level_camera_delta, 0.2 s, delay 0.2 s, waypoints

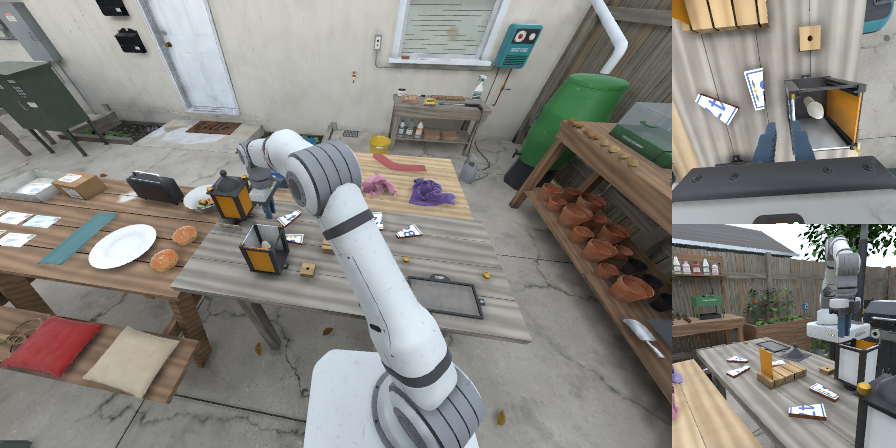R -228 537 572, 0 100 -3, -15 -3 -99, 20. Base. Camera 760, 0 72 69, 100 0 0

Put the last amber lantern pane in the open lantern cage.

R582502551500500500500 B500500500
